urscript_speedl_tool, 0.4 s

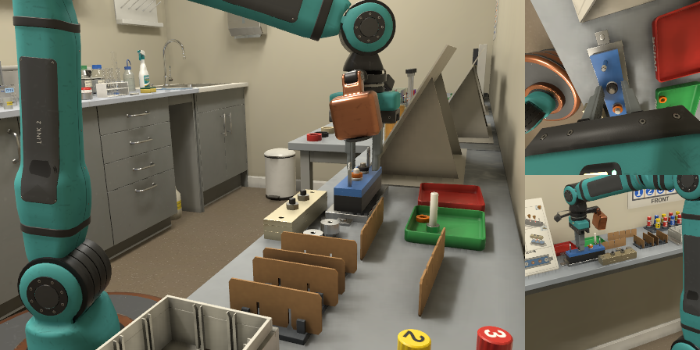R 170 174 771, 0 100 0, 91 0 -42, 32. Camera 244, -1 24 97, 100 4 0

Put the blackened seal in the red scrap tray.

speedl(in_tool([-0.002, -0.001, 0.001, 0.01, 0.00, 0.00]), a=5)
rq_move(223)
